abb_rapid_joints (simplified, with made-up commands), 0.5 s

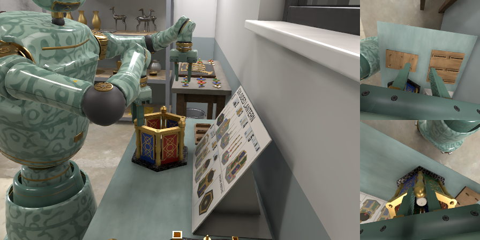R joints 97 14 -80 117 130 -126 -82, 392 -5 153, 0 0 -100, -76 66 0, 24. L joints 92 67 -58 114 148 -141 -164, 471 341 221, 0 0 -100, 100 8 0, 41. Torso joints 185. Base. Camera 709 -823 516, -19 91 -38, 98 22 3
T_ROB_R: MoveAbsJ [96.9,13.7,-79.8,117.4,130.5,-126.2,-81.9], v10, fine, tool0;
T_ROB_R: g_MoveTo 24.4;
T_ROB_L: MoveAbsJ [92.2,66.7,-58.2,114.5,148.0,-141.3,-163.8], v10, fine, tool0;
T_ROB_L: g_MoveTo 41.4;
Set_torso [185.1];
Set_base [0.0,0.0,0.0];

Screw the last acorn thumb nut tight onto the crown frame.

T_ROB_R: MoveAbsJ [106.0,14.7,-87.8,117.8,127.5,-112.1,-33.3], v80, fine, tool0;
T_ROB_R: g_MoveTo 0.0;
T_ROB_L: MoveAbsJ [92.5,66.8,-58.3,114.5,148.2,-141.5,-163.6], v10, fine, tool0;
Set_torso [184.1];
